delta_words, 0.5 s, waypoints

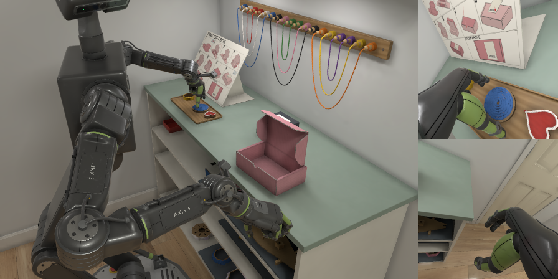R 131 689 696, 10 98 18, 99 -10 2, 62, tips 15 8 124, 24 85 126, 7 85 126, -10 41 66, -21 39 60. L -59 744 1619, 1 100 0, -18 0 -98, 95, tips 15 8 124, 24 -102 126, 6 -102 126, -10 -40 66, -21 -39 59. Base. Camera 1614, -1 51 86, 100 2 0

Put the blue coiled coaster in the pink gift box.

R left 1 near 1 tipaway 0 open 1t500500500i500500500m500500500l500500500 L down 37 near 2 ccw 1 open 1t500500500i500500500m500501500r500500500l500500500 B500500500
